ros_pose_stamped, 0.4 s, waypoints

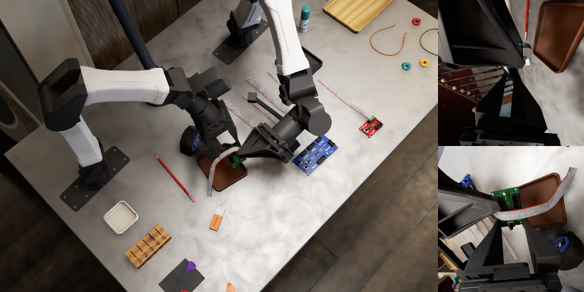R 306 -32 97, 41 22 -89, -37 -84 -38, 39. L 340 -30 109, -14 -93 -33, 30 28 -91, 14. Camera 684 -456 1246, -31 32 -90, 75 66 -3
right_pose: {position: {x: 0.3061, y: -0.0322, z: 0.0971}, orientation: {x: -0.944, y: 0.228, z: -0.177, w: 0.161}}
right_gripper: {position: 0.0390}
left_pose: {position: {x: 0.3404, y: -0.0299, z: 0.1092}, orientation: {x: 0.166, y: 0.799, z: -0.578, w: 0.031}}
left_gripper: {position: 0.0143}

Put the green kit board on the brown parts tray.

right_gripper: {position: 0.0290}
left_gripper: {position: 0.0293}
